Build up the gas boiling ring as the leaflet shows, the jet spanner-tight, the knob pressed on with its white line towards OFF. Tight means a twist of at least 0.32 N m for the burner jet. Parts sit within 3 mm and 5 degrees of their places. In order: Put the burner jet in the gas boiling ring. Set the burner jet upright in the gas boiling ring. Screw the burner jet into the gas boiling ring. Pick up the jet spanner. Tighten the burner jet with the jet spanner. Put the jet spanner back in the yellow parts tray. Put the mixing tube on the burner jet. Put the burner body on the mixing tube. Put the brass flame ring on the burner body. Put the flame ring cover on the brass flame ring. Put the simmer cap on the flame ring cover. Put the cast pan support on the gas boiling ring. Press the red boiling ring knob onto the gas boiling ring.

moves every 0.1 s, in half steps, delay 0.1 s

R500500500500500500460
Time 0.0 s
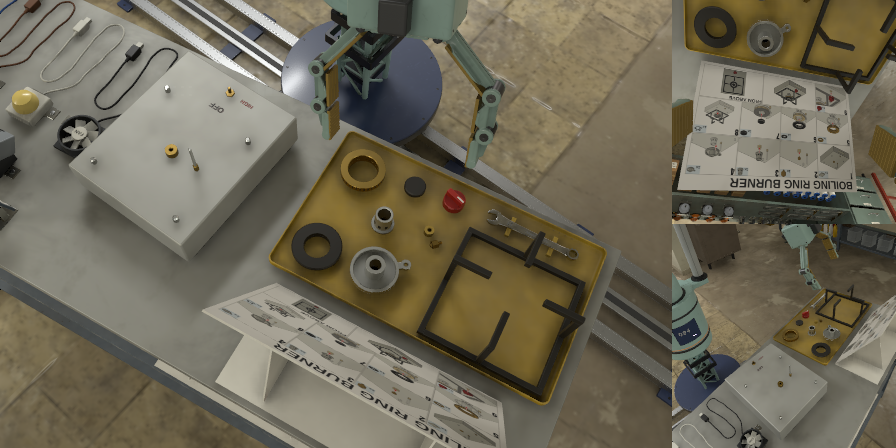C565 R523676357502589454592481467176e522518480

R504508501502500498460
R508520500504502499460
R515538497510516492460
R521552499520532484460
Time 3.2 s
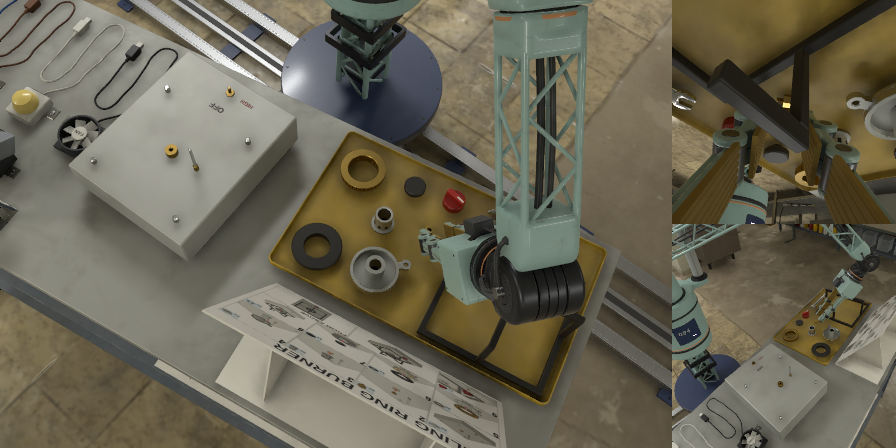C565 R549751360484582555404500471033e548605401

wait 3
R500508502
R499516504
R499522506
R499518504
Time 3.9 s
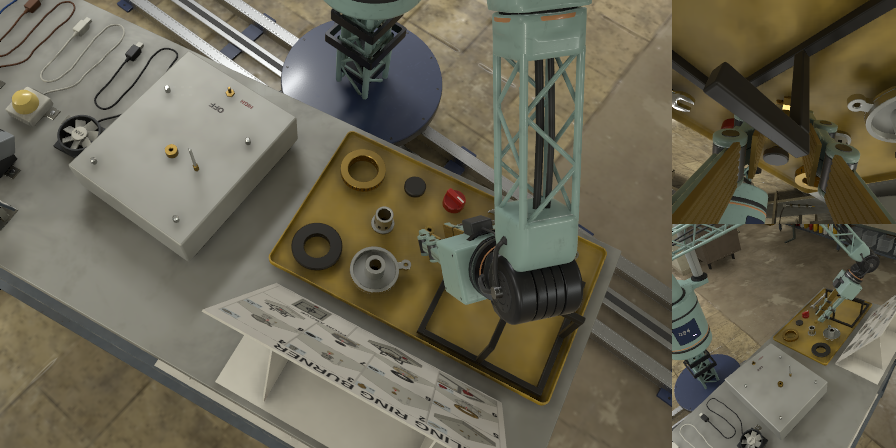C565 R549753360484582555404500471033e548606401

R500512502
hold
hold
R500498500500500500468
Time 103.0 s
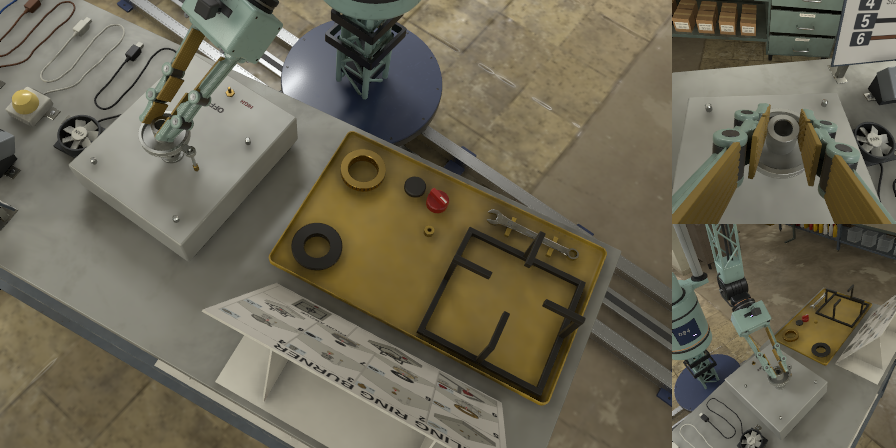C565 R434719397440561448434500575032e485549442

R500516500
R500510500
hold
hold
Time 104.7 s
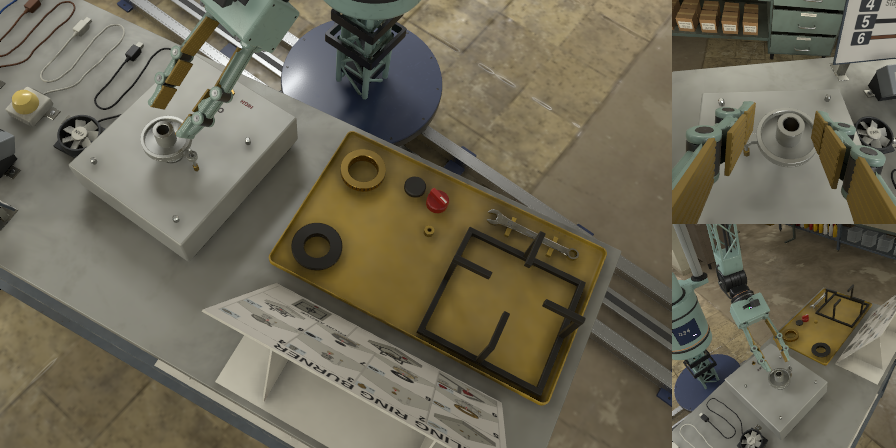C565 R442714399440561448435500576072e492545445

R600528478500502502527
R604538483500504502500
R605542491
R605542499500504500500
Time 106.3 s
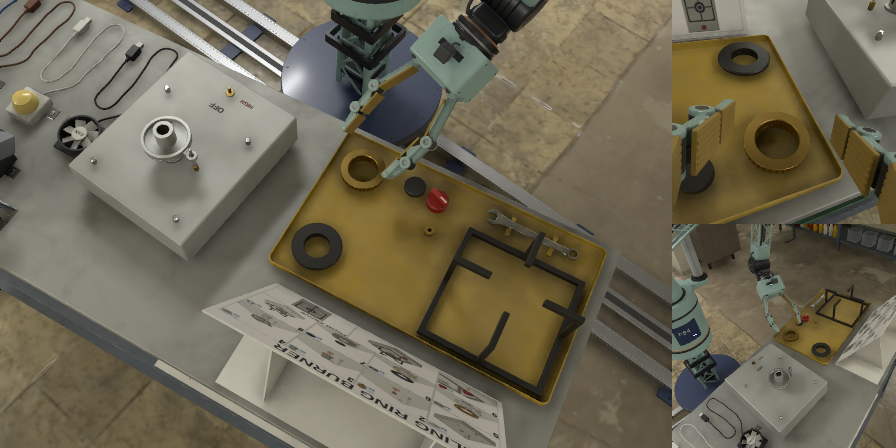C565 R521746401435559453441500581106e583577427

R490516491
hold
hold
hold
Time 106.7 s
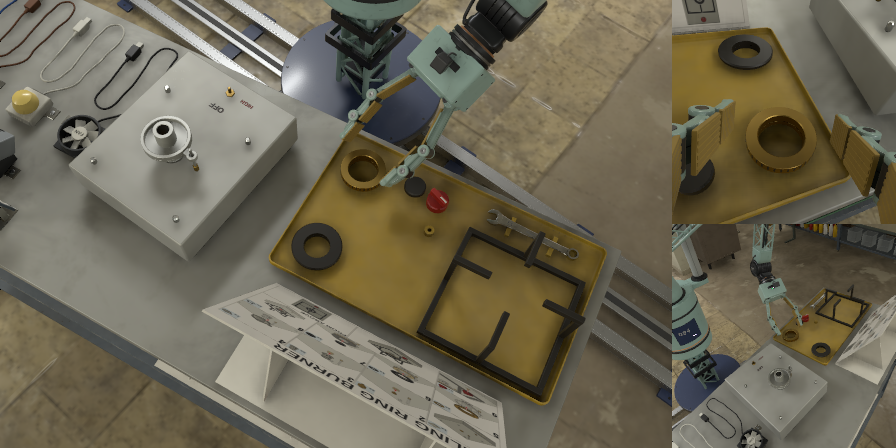C565 R520749400435560453441500581106e582581424

hold
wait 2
R498506500
R495514497
R493520494
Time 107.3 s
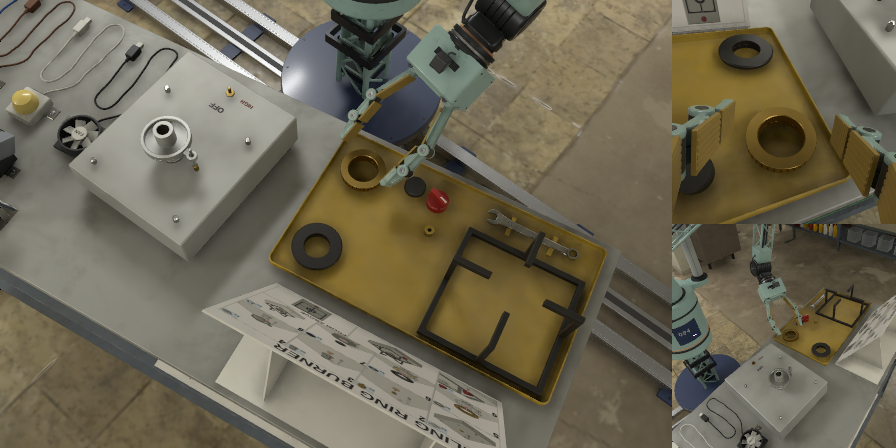C565 R520749400436560453441500581106e582581424

R493522494
R495520497
R494516499
R498508500
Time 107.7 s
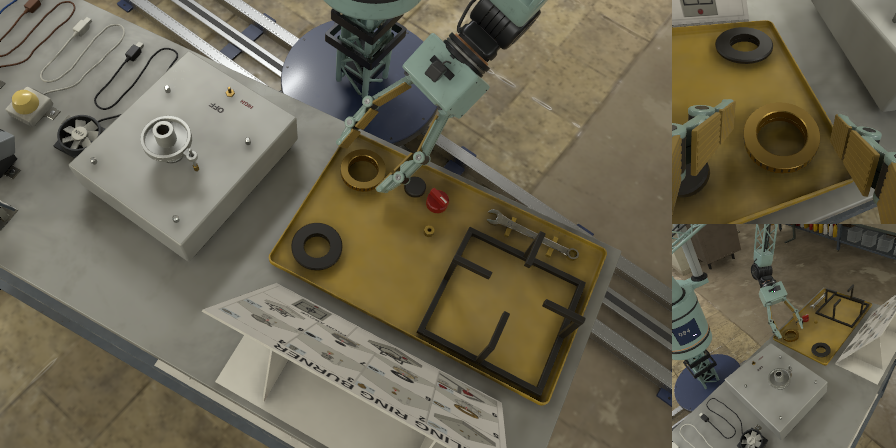C565 R519753399436560453441500581106e581586421

hold
hold
R500500500500500500460
R500500500500500500460
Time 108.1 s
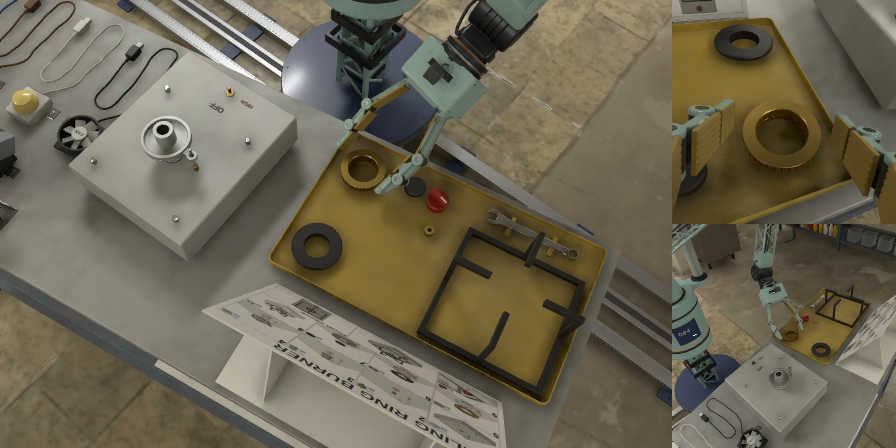C565 R519754399436560453441500580106e581587420

R500500500500500500460
R500500500500500500460
R500500500500500500460
R500500500500500500490
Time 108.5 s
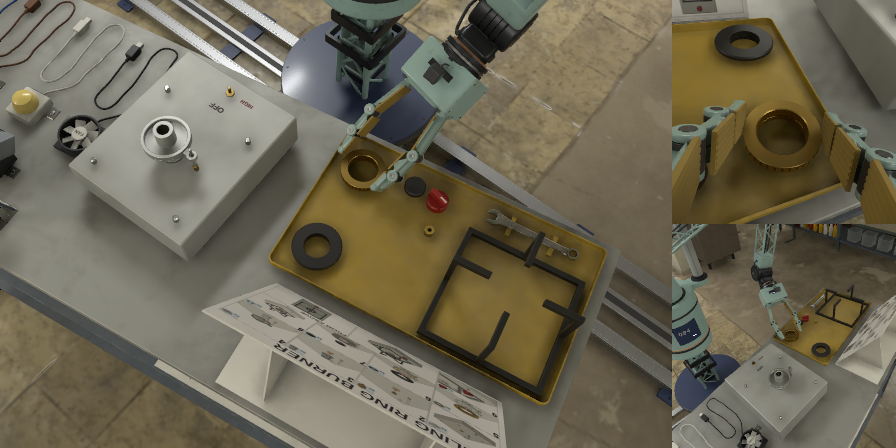C565 R519754399436560453441500580083e581587420

R500500500500500500490
R498500500500500500490
hold
hold
R500500500
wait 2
R500486500
R496470499
R477450491
R453440479500498500500
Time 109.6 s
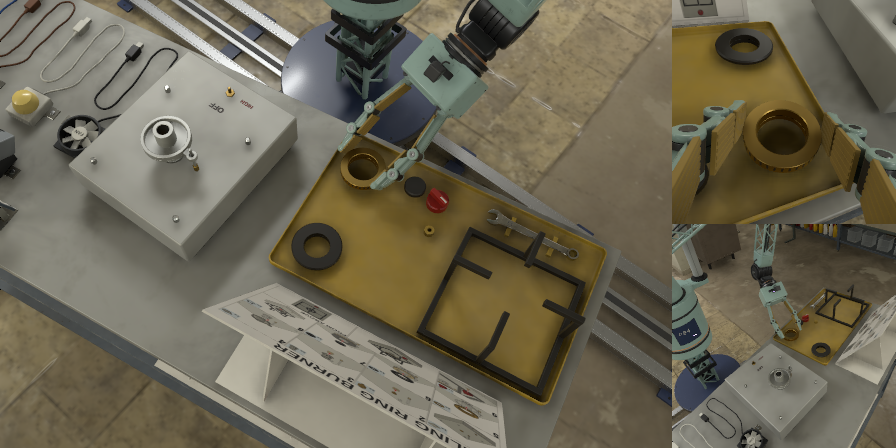C565 R518752398436560453441500580083e580584422

R429440467500492500500
R417444460498484500500
R413452460498478502500
R416456464498476502500
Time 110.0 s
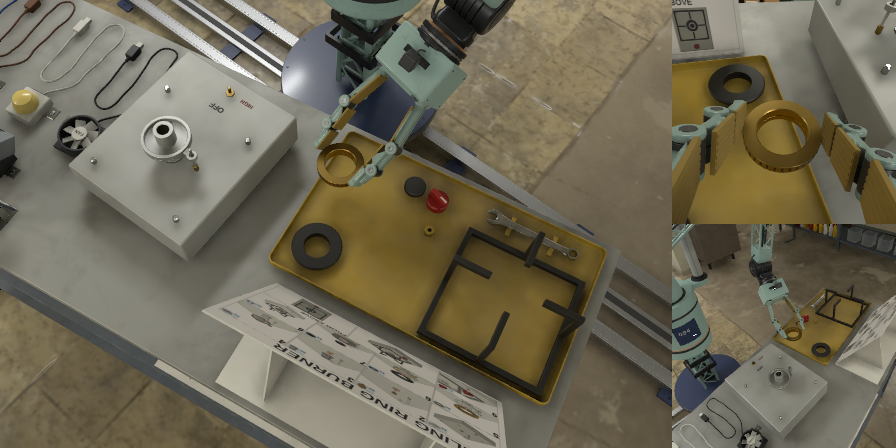C565 R505740392439561450436500577083e560571423

R423460468498476502500
R424462472498476502500
R426464475498476502500
R425464477498478502500
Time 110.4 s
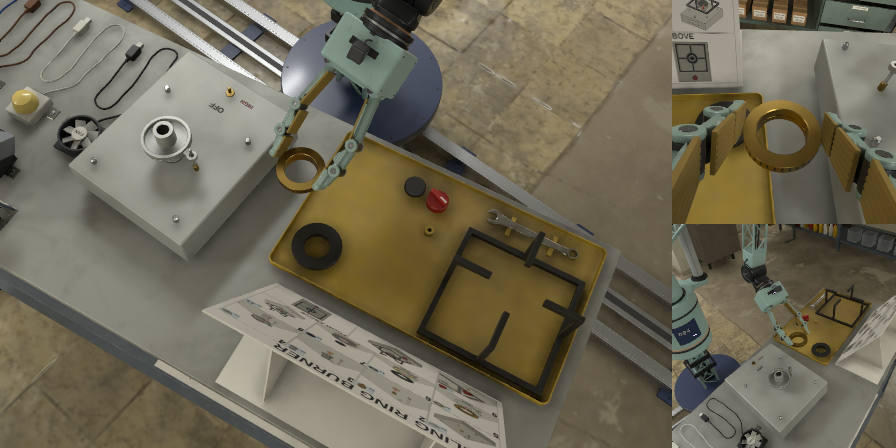C565 R488732385449561440424499565083e533562425

R425464479498478500500
R426464481498478500500
R424464483498478500500
R426464483498478500500
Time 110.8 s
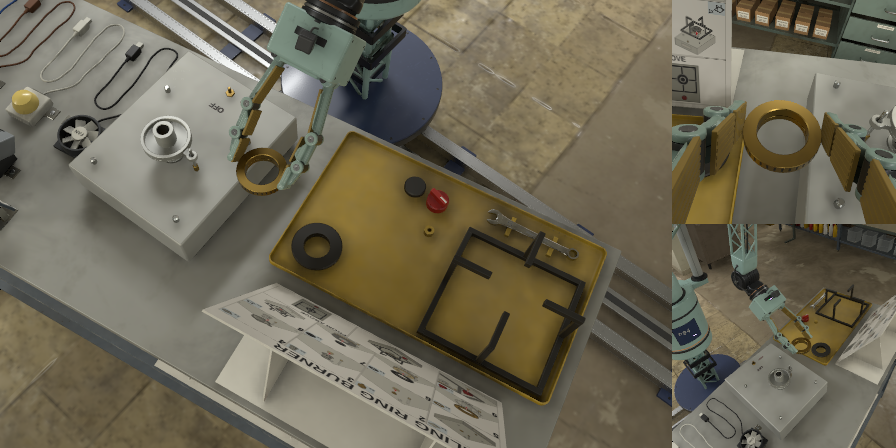C565 R473724380459561432414499552083e507555432

R424464491498478500500
R426466500498478500500
R425466505498478500500
R430470519498478500500
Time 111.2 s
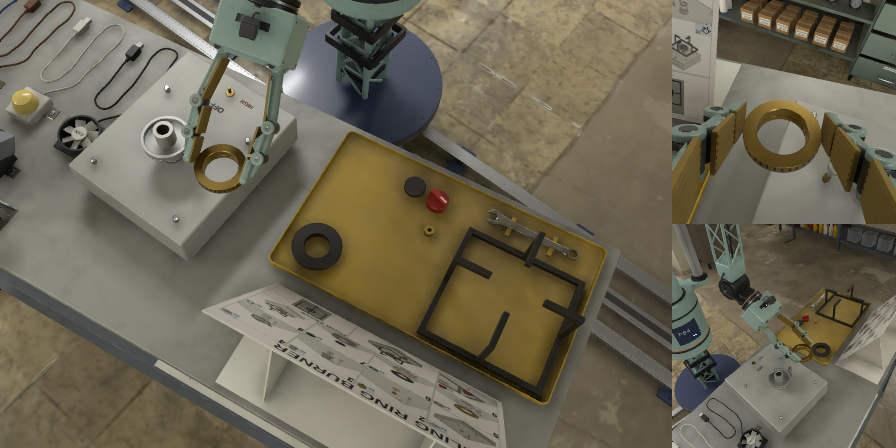C565 R457717378469561427408499538083e484548444

R433474534498478500500
R436476547498480500500
R439488560498484500500
R447498570498488500500
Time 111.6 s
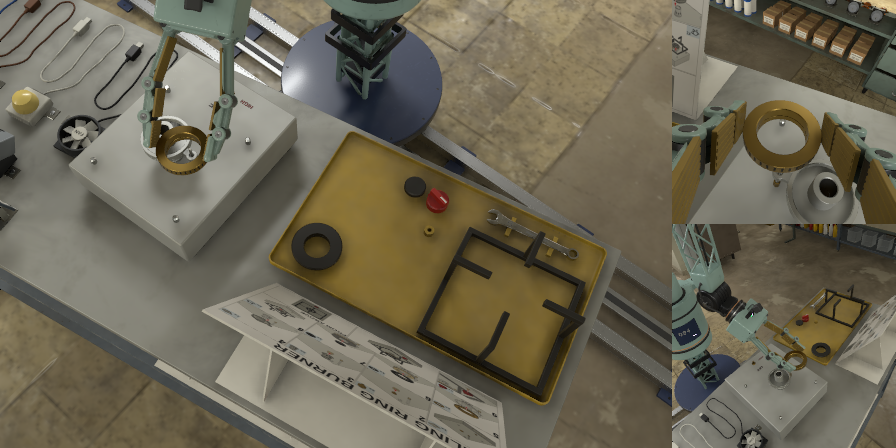C565 R442712384481561423403499523083e465543460

R459516560
R472532541
R485538519
R494534507
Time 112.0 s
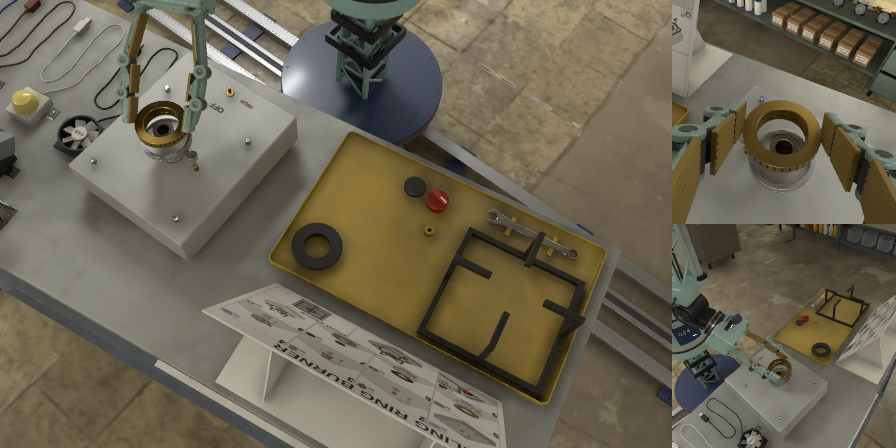C565 R433714397486560421402500518083e449546467

R500518500
hold
R502498500
hold
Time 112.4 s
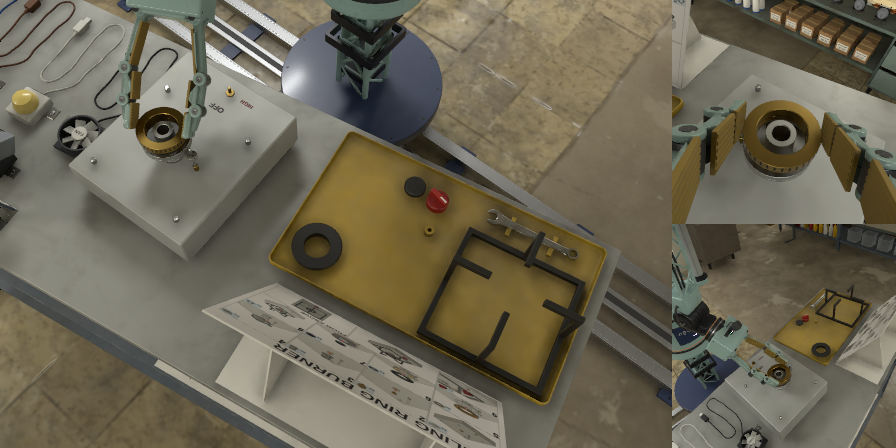C565 R433719397485560421402500518083e446551464

hold
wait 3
R502506502
R502512502
R500516500
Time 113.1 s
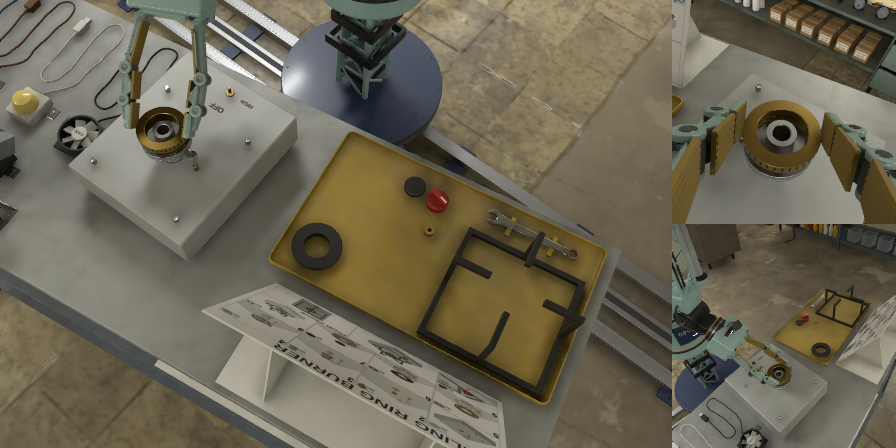C565 R433720397485560422402500518083e446551464

R500514500
R500508500
hold
R502500502
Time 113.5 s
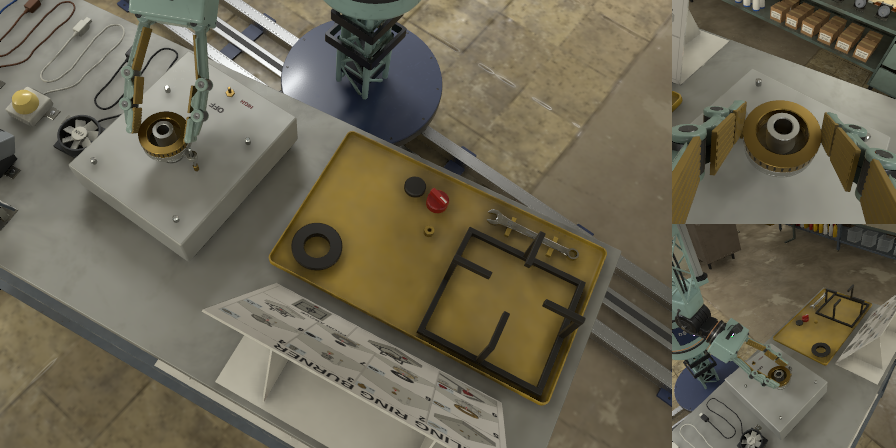C565 R433723397485560421402500518083e443554462

hold
hold
R500500500
R500498500
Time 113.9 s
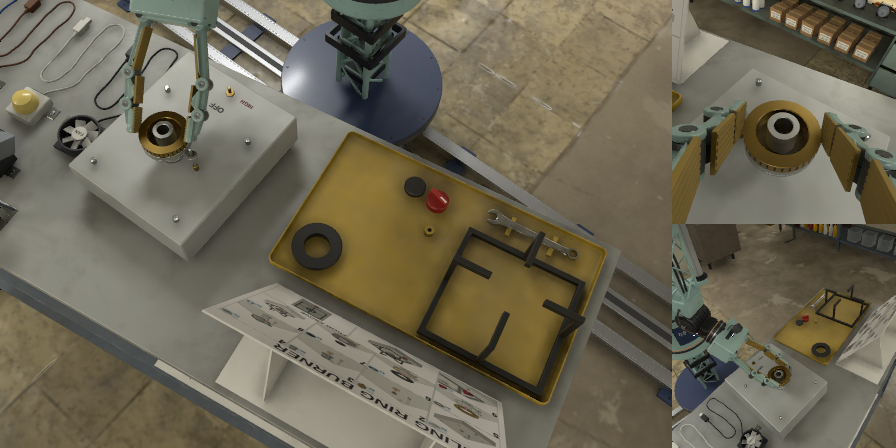C565 R433723397485560421402500518083e443554462

hold
hold
hold
R500500500500500500514
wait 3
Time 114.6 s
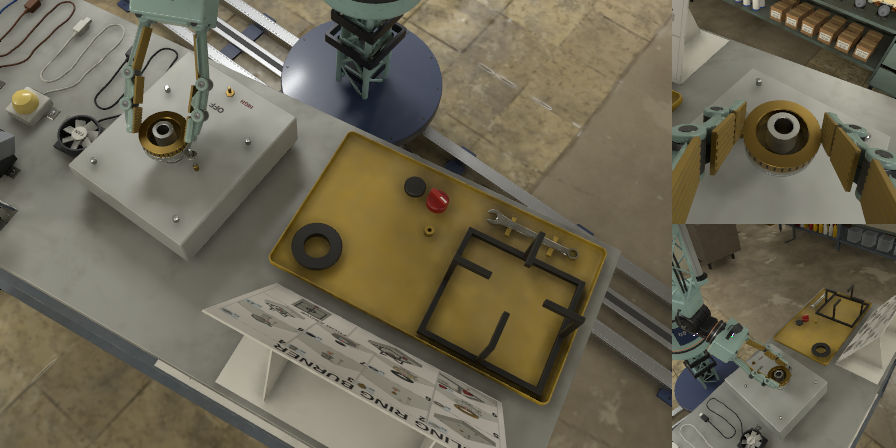C565 R433723397485560421402500518086e444554462

hold
hold
R501488506
R501474515
R507450524
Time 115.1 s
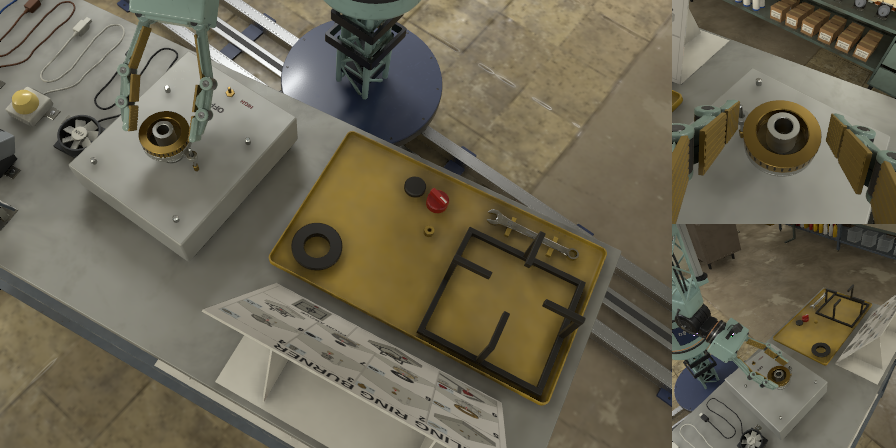C565 R433722398485560421402500518097e444553462

R515436522502498498500
R536440506509498498500
R555460484517498496500
R565484468528496494500
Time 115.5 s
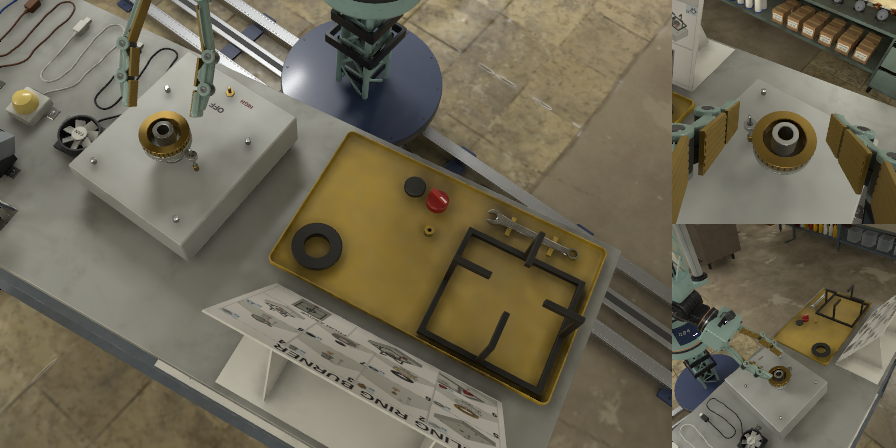C565 R436710401486561422402500518097e453540472

R564500463536494494500
R564516461540494495500
R571528457540492495500
R578540456533492497500
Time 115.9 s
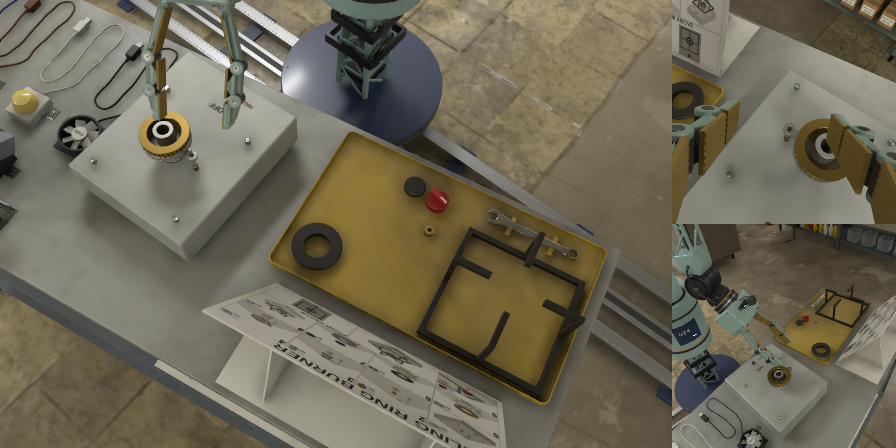C565 R450710394491578438401500514097e474530473

R580554455525490500500
R584562454511490498500
R584564456496490499500
R580564457480490499500
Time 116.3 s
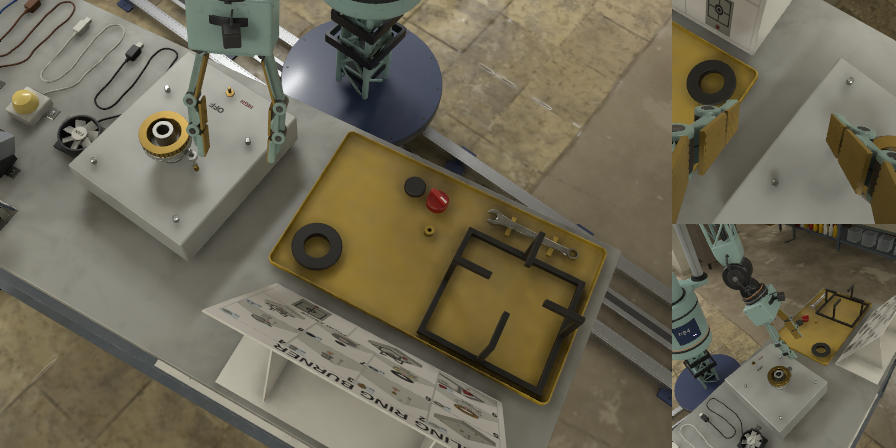C565 R467720384496588453400499508097e486535460

R575562460467490501500
R561552465461490499500
R552544469459492499500
R546542468460494497500
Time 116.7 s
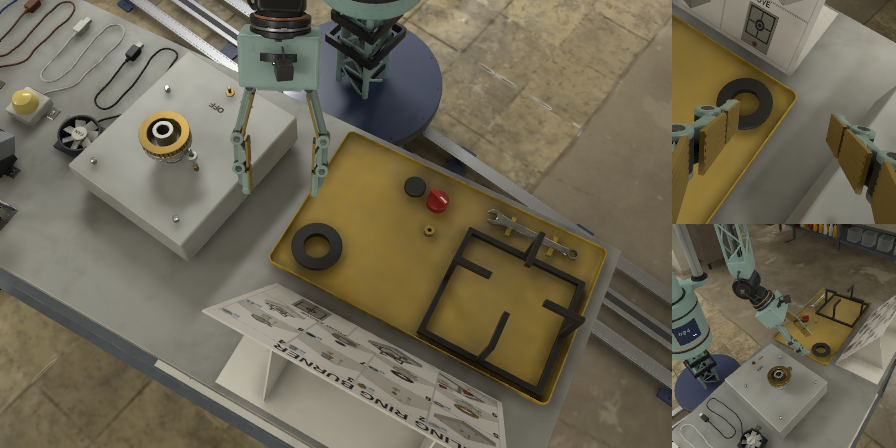C565 R483733375498578438400499502097e489549441

R547546466464494498500
R543548465474496498500
R535552465
R524546467
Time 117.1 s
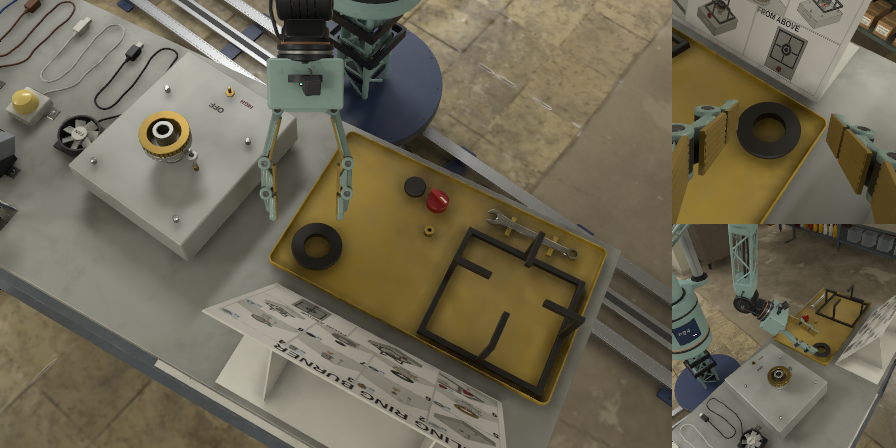C565 R493742368501563423400500499097e489571422

R508536473496500501500
R501518486
hold
hold
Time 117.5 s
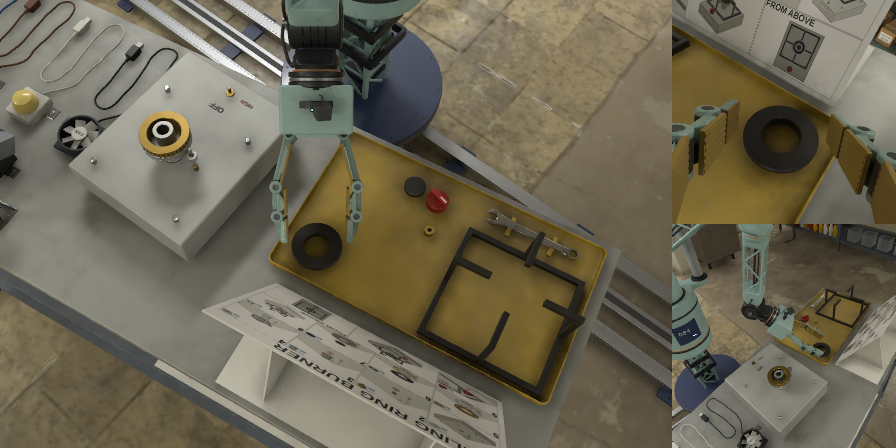C565 R496750363501561421400500499097e492581414

hold
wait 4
R499506496
R499514494
R500520492
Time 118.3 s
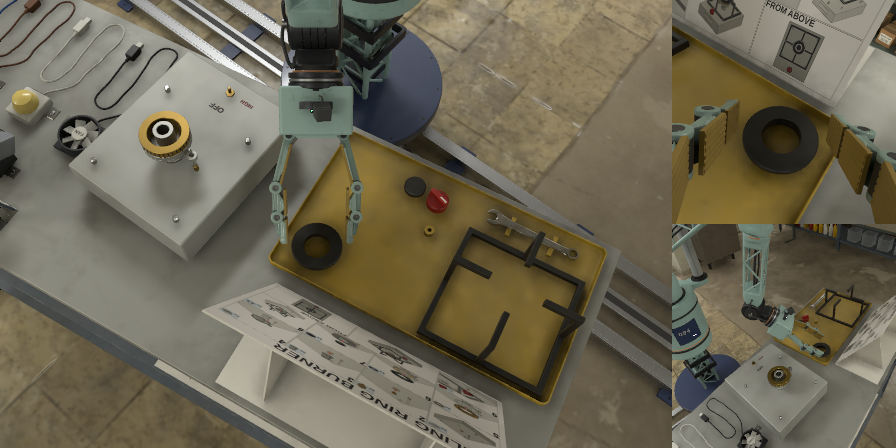C565 R496750362501561421400500499097e492582414

R500520492
R499518494
R501516496
R500508498
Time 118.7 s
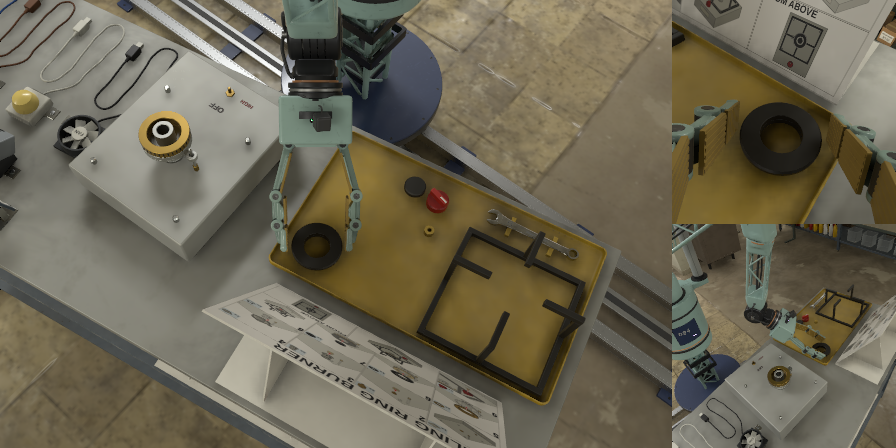C565 R496755361501561421400500499097e491586412

hold
hold
R500500500500500500460
R500500500500500500460
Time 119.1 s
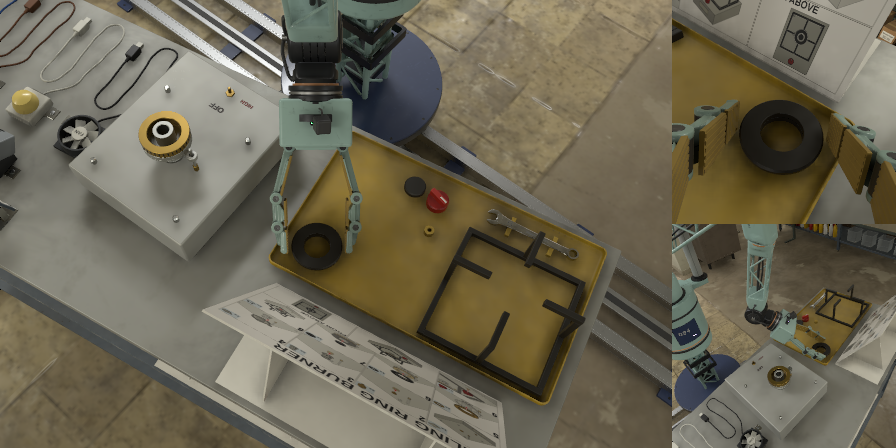C565 R496756360501561421400500499097e491587411

R500500500500500500460
R500500500500500500460
R500500500500500500490
R500500500500500500490
R500500500500500500490
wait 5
R500486502
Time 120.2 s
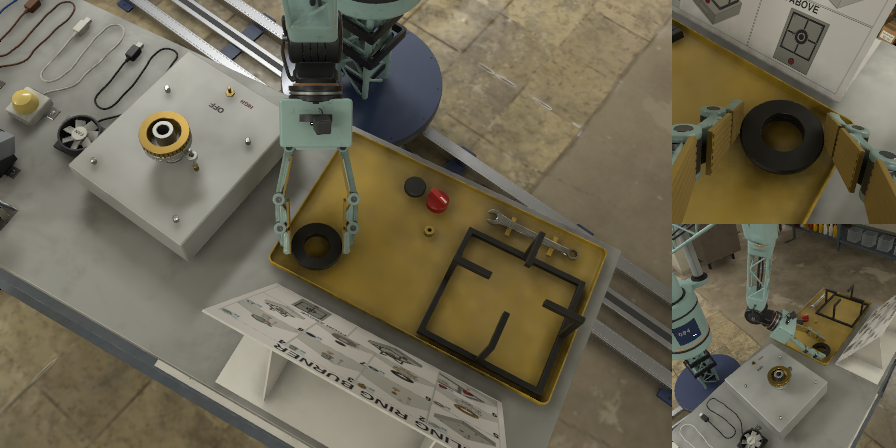C565 R496756360501561421400500499088e492587411

R495472505
R482450516
R465436527
R444430537500502498500
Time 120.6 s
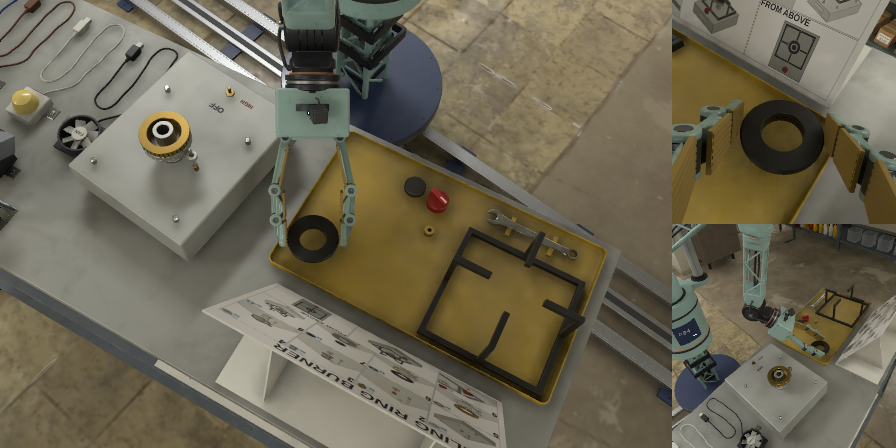C565 R494749362501561421400499499088e491582414

R428430539500506498500
R420434543498508500500
R420434545498510500500
R420436545500510500500
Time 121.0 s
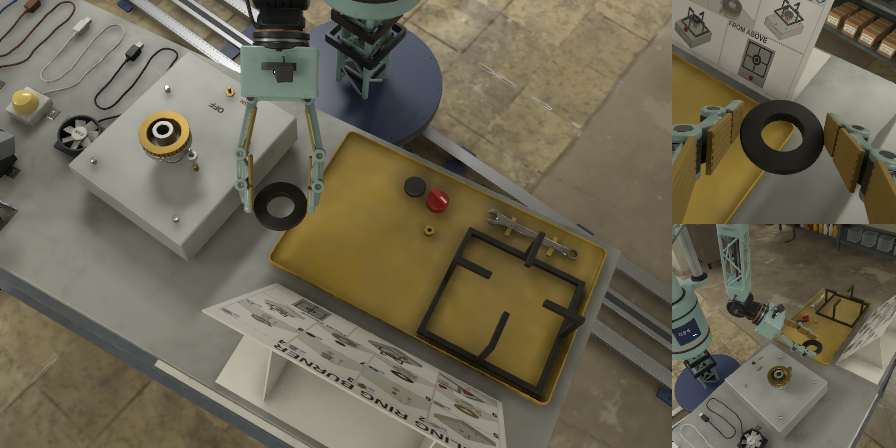C565 R479734371498561421400500503088e479567428

R420436543500510500500
R418436545500510500500
R416440544500510500500
R416444546500510502500
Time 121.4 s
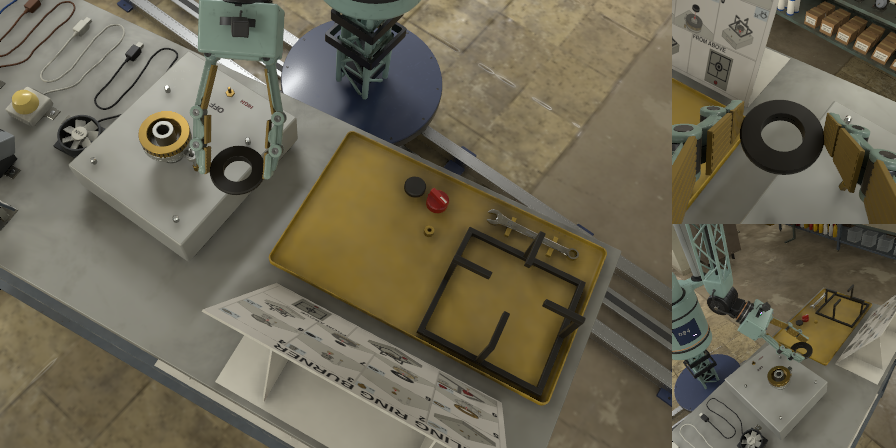C565 R462721381493561421400501509088e469553445

R413450548500512502500
R411464549500512502500
R411478549500508500500
R423496540
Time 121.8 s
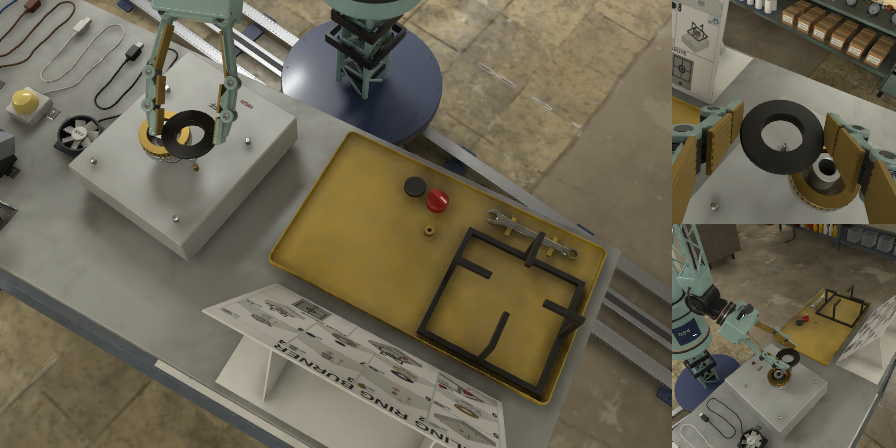C565 R444712391487561422401500516088e461543462

R441512532500504500500
R465522517
R486524507
R498516502
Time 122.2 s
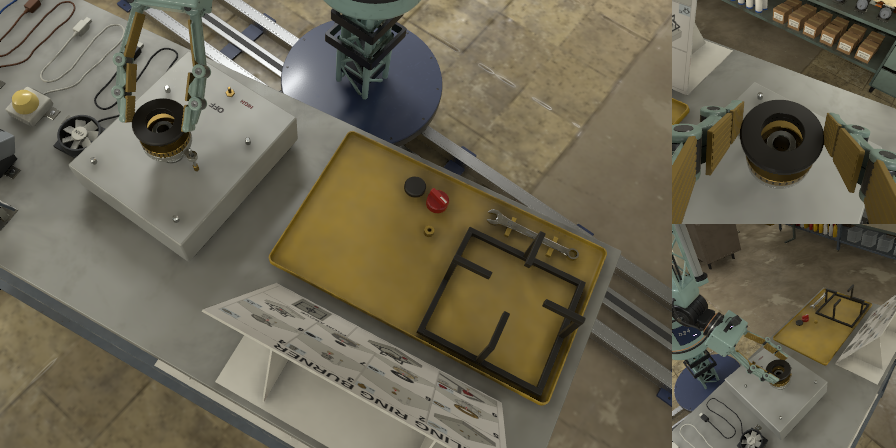C565 R433715397487561422402501518088e450545469

hold
hold
hold
hold
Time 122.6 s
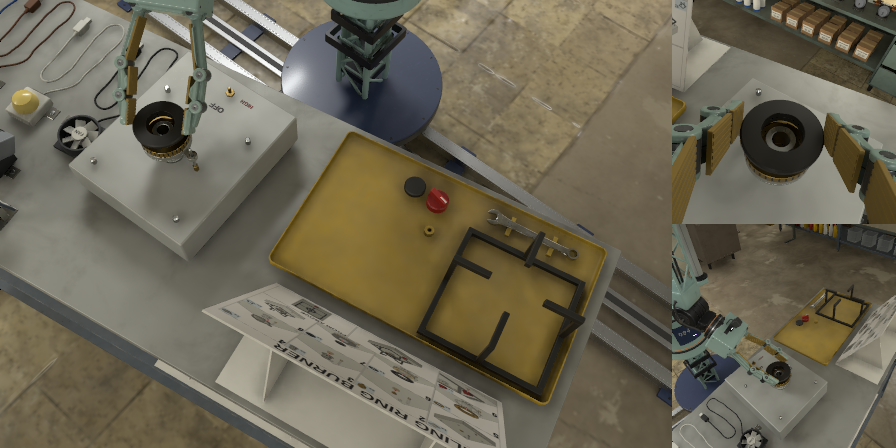C565 R433716397486561422402500518088e448547467

hold
R500500500
hold
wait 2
R502502500500500502500
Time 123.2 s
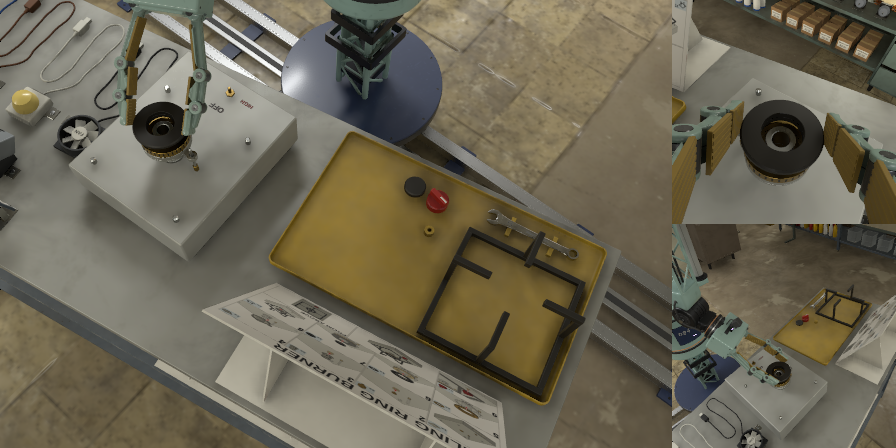C565 R433717397486561422402500518088e448547467

R502508500
R502514500
R502516500
R500516500
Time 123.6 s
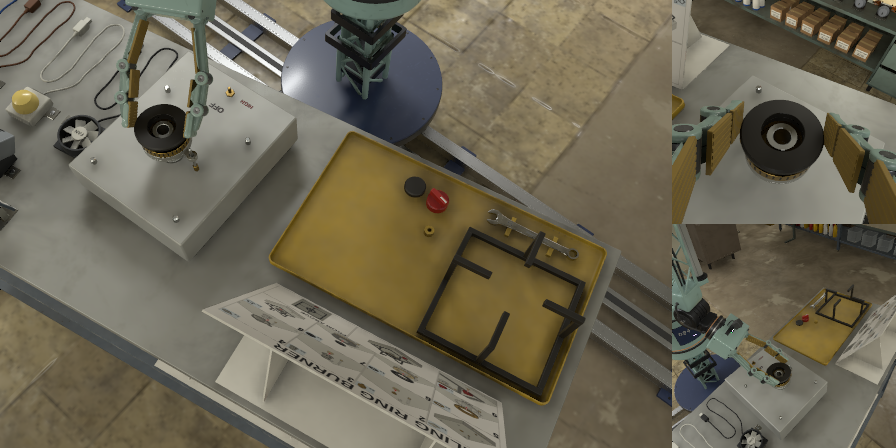C565 R433719397485561422402500518088e448549465

R500512502
hold
R500500500
hold
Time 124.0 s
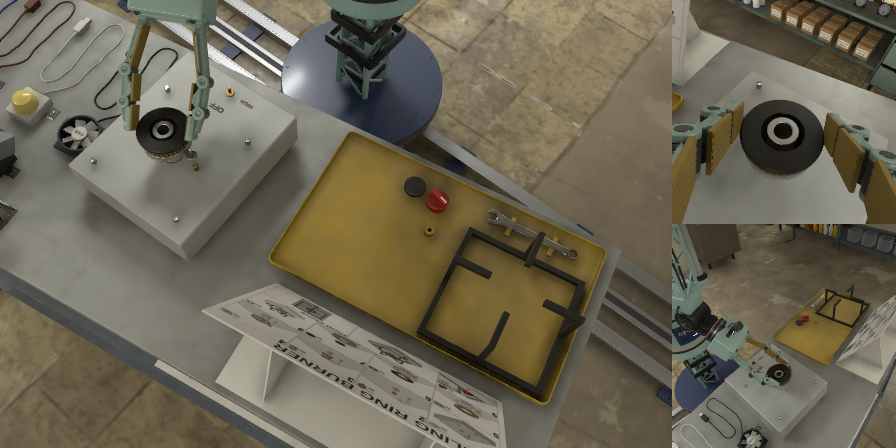C565 R433721397485561422402500518088e446551463

R500500500
hold
hold
hold
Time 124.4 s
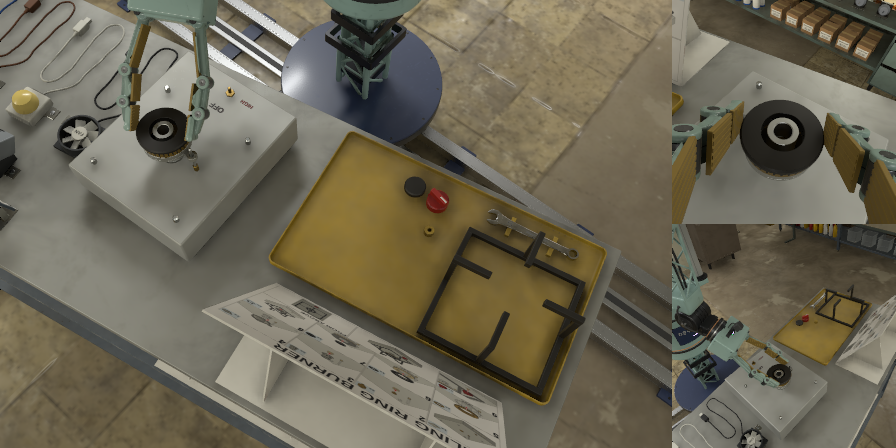C565 R433721397485561422402500518088e446551463

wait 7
R500498500500500500515
R500500500
hold
hold
hold
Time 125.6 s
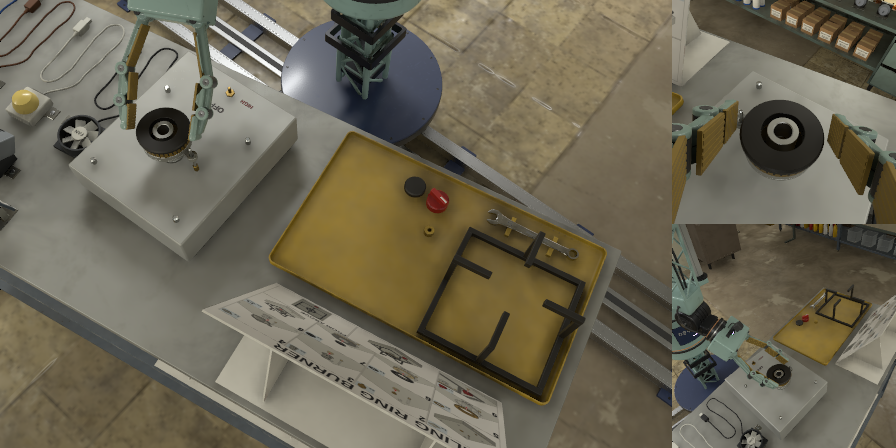C565 R433721397485561422402500518103e446551463

hold
R501490506
R504476511500500500460
R515464507500500500460
R531462497500498500460
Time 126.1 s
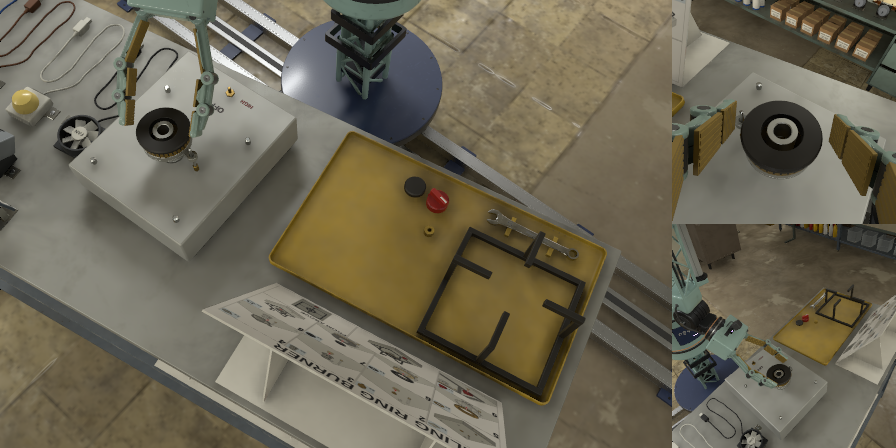C565 R433718398485561422402500518103e447549465

R556472472500494500470
R574486453500488500500
R589504444500478500500
R597514454500470500500
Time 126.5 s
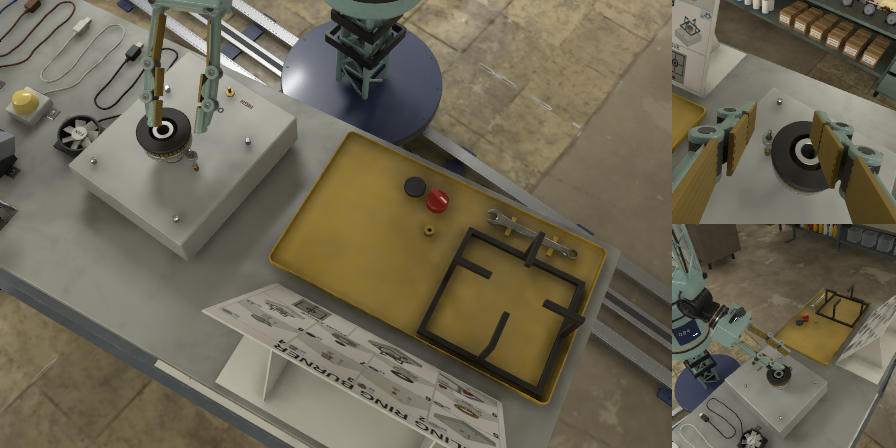C565 R444713393488561421401500514062e457543464

R602522474498466498500
R605528489498464498500
R605530506498462498500
R606534514498462498500
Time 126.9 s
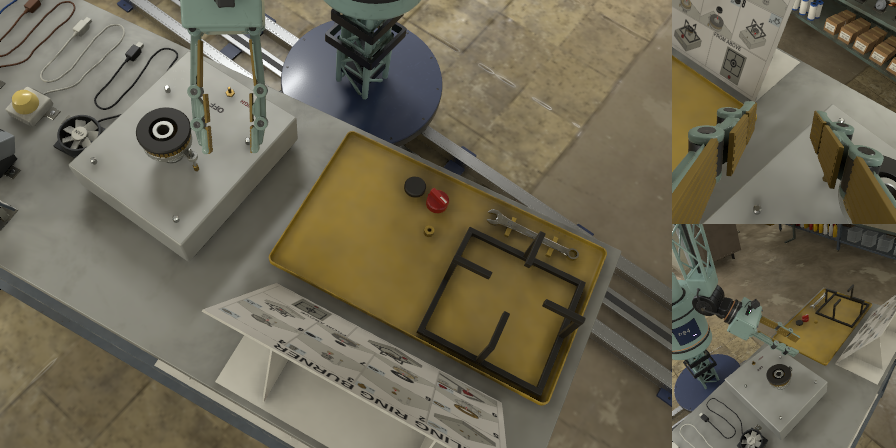C565 R465717386505561421400499493062e462547456

R604536522499462496500
R603536524499462496500
R603536526499462496500
R603538524499462496500
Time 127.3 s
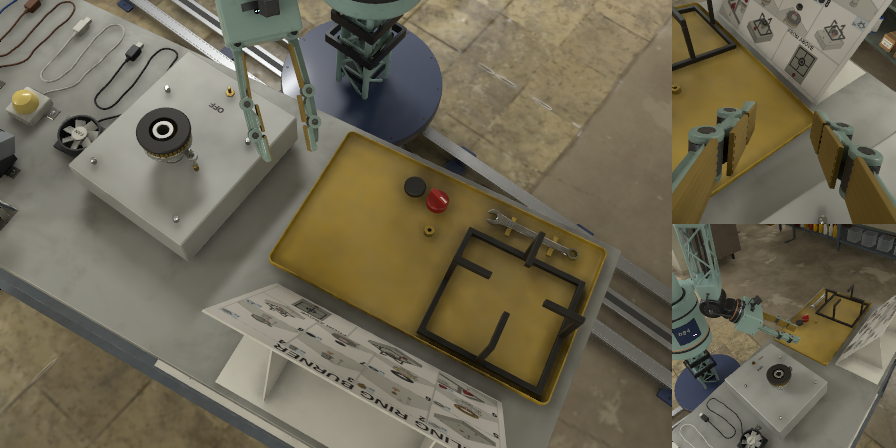C565 R487724390524561425405499468062e463554447

R602540519499462496500
R603538515501462496500
R602540513501462496500
R603540509501464496500
